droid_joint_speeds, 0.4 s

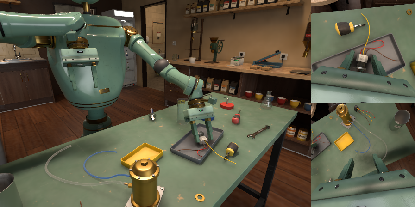R joints 98 48 -88 133 -150 118 59, 415 -193 252, 40 -11 -91, -25 -97 0, 56. L joints 60 9 -46 43 59 -66 -164, 684 137 33, 46 -19 -87, -40 -92 -1, 50. Torso joints 388. Base. Camera 995 -403 392, -69 64 -34, 68 74 0

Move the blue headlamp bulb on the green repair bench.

[0.00, 0.00, 0.00, 0.00, 0.00, 0.00, 0.00, 0.49, -0.04, 0.24, 0.06, 0.74, 0.19, -0.68, 0.53, 0.54, 0.000, 0.000, 0.000, 0.000]
